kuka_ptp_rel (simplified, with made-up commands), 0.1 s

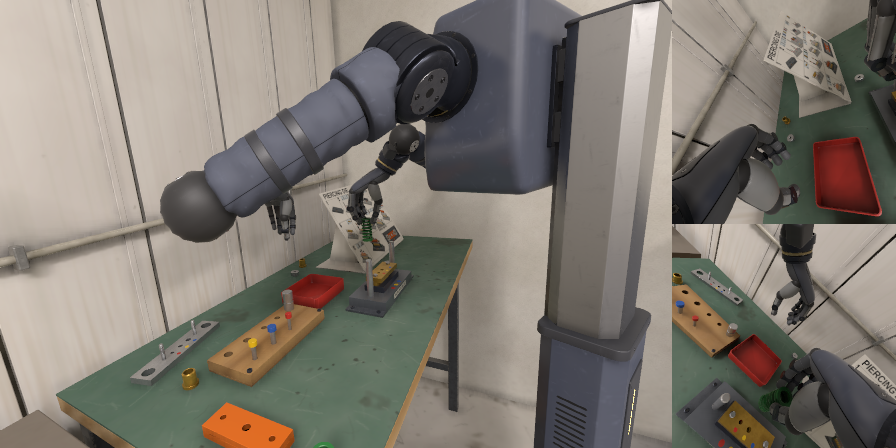R joints 60 20 -82 131 32 -93 67, 364 42 1035, 0 -1 -100, 84 54 0, 20, tips 15 29 124, 21 63 125, 4 65 126, -12 59 122, -28 61 109. L joints 37 54 -42 115 61 -65 6, 500 200 1014, 0 0 -100, -77 64 0, 35, tips 15 -22 125, 21 -72 125, 4 -72 126, -13 -72 121, -28 -75 109. Torso joints 807. Base. Camera -240 598 1206, 78 -59 -21, -62 -78 -8

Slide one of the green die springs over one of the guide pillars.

R: PTP_REL {A1 -0.02, A2 -2.24, A3 -1.88, A4 -0.15, A5 -1.06, A6 -1.02, A7 1.87}
R: GRIP(5.2)
L: PTP_REL {A1 0.14, A2 -0.04, A3 0.02, A4 0.06, A5 0.04, A6 -0.18, A7 0.08}
SET_torso({t1 -1.0})
